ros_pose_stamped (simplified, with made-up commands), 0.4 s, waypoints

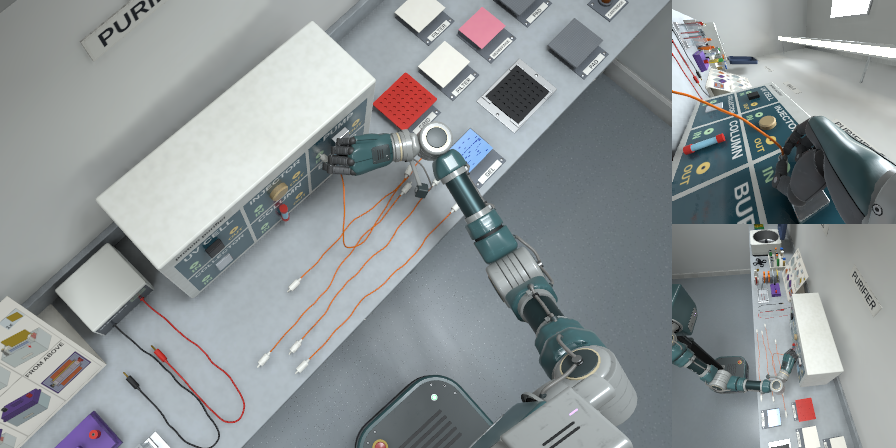R 679 -160 200, 71 53 -47, -10 73 67, 3, tips 19 33 107, 19 57 108, 7 45 63, -10 44 56, -22 42 50. Base. Camera 292 161 1483, 20 -19 -96, -65 -76 1
pose: {position: {x: 0.6792, y: -0.1605, z: 0.2003}, orientation: {x: 0.095, y: 0.851, z: 0.352, w: 0.378}}
gripper: {position: 0.0026}
thumb: {thumb_x: 0.0186, thumb_y: 0.0334, thumb_z: 0.1071}
index: {index_x: 0.0185, index_y: 0.0572, index_z: 0.1080}
middle: {middle_x: 0.0068, middle_y: 0.0448, middle_z: 0.0629}
ring: {ring_x: -0.0102, ring_y: 0.0436, ring_z: 0.0556}
little: {little_x: -0.0221, little_y: 0.0423, little_z: 0.0505}
base: {forward: 0.0000, left: 0.0000, turn_left: 0.000}

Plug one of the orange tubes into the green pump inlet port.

pose: {position: {x: 0.6784, y: -0.1605, z: 0.1995}, orientation: {x: 0.097, y: 0.852, z: 0.351, w: 0.377}}
gripper: {position: 0.0000}
thumb: {thumb_x: 0.0205, thumb_y: 0.0589, thumb_z: 0.0904}
index: {index_x: 0.0240, index_y: 0.0337, index_z: 0.0887}
middle: {middle_x: 0.0067, middle_y: 0.0447, middle_z: 0.0630}
ring: {ring_x: -0.0103, ring_y: 0.0437, ring_z: 0.0554}
little: {little_x: -0.0216, little_y: 0.0423, little_z: 0.0506}
